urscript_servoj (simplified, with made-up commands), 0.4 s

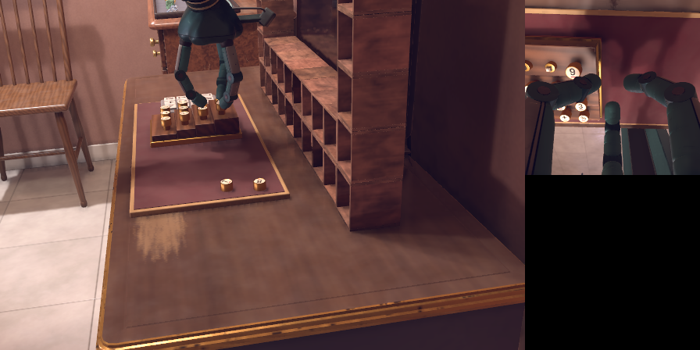R joints 60 9 84 38 -79 108, 329 -290 854, 1 1 -100, -99 -16 -1, 29, tips 0 -23 153, 19 11 152, -20 11 152. Torso joints 804. Base. Camera -482 -825 1143, 80 45 -41, 47 -88 -5
servoj([1.0388, 0.1580, 1.4611, 0.6657, -1.3774, 1.8889])
rq_move(205)
set_thumb([0.000, -0.023, 0.153])
set_index([0.019, 0.011, 0.152])
set_middle([-0.020, 0.011, 0.152])
set_torso([0.804])
set_base([0.000, 0.000, 0.0000])

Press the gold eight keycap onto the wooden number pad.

servoj([1.2420, 0.1873, 1.3703, 0.5620, -1.1196, 2.1617])
rq_move(204)
set_index([0.020, 0.011, 0.152])
set_middle([-0.019, 0.011, 0.152])
set_base([0.000, 0.000, 0.0001])
